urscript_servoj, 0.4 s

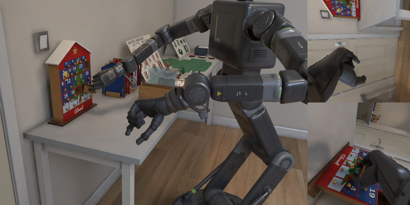R joints 50 57 -79 91 -16 -20 20, 588 -311 125, 79 -38 -49, 43 90 0, 13, tips 15 27 124, 15 64 125, 7 45 62, -10 42 56, -22 42 51. L joints 28 72 -38 102 80 -29 -68, 518 375 200, 66 23 -71, -34 94 0, 28, tips 15 -17 124, 15 -76 125, 6 -44 74, -10 -40 66, -22 -39 59. Torso joints 376. Base. Camera 672 1113 587, -25 -90 -35, -96 26 3
servoj([0.8810, 0.9951, -1.3869, 1.5946, -0.2743, -0.3453, 0.3476]) # right
rq_move(220) # right
set_thumb([0.015, 0.027, 0.124]) # right
set_index([0.015, 0.064, 0.125]) # right
set_middle([0.007, 0.045, 0.062]) # right
set_ring([-0.010, 0.042, 0.056]) # right
set_little([-0.022, 0.042, 0.051]) # right
servoj([0.4879, 1.2483, -0.6653, 1.7782, 1.3907, -0.5148, -1.1801]) # left
rq_move(182) # left
set_thumb([0.015, -0.017, 0.124]) # left
set_index([0.015, -0.076, 0.125]) # left
set_middle([0.006, -0.044, 0.074]) # left
set_ring([-0.010, -0.040, 0.066]) # left
set_little([-0.022, -0.039, 0.059]) # left
set_torso([0.376])
set_base([0.000, 0.000, 0.0000])

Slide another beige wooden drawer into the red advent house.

servoj([1.0640, 0.9406, -1.5358, 1.5441, 0.0509, -0.4710, 0.2773]) # right
rq_move(255) # right
set_thumb([0.016, 0.040, 0.120]) # right
set_index([0.017, 0.051, 0.121]) # right
set_middle([0.007, 0.045, 0.063]) # right
set_ring([-0.011, 0.042, 0.056]) # right
servoj([0.4876, 1.2488, -0.6653, 1.7791, 1.3897, -0.5146, -1.1789]) # left
rq_move(181) # left
set_thumb([0.015, -0.016, 0.124]) # left
set_little([-0.021, -0.039, 0.059]) # left
